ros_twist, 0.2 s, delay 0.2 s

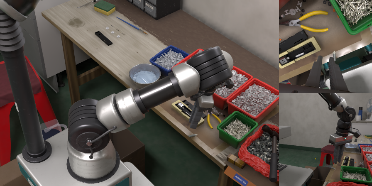R 486 47 46, -16 11 -98, -59 -81 0, 18. Camera -411 -783 1304, 45 58 -67, 78 -62 -1

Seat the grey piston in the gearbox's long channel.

twist: {linear: {x: 0.000, y: 0.000, z: 0.000}, angular: {x: 0.00, y: 0.00, z: 0.00}}
gripper: {position: 0.018}
